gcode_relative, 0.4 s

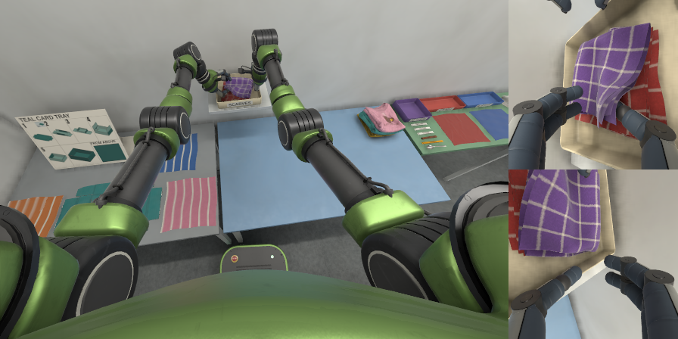R 869 -41 1141, 72 11 -69, 69 -1 72, 27, tips 0 -23 146, 12 22 147, -12 22 147. L 874 92 1111, 61 -54 -58, -68 3 -74, 27, tips 0 23 146, 12 -21 147, -12 -21 147. Base. Camera 102 -2 1672, 47 -2 -88, -4 -100 0

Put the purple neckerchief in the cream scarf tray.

T1 G91 G1 X-9.4 Y-0.4 Z13.5 A3.1 B-0.3 C3.7 S27.4
T2 G91 G1 X-0.9 Y6.3 Z0.7 A2.0 B0.2 C3.2 S28.2
